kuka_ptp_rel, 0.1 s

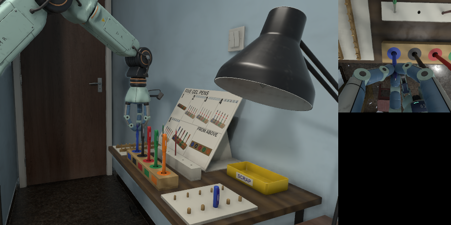R joints -12 21 87 -2 61 143, 505 105 129, 0 1 -100, -65 -76 0, 5, tips 0 -10 145, 10 3 146, -9 7 147. Torso joints 155. Base. Camera 31 -698 309, 60 79 -13, 79 -61 2

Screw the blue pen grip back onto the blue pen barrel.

GRIP(0.0)
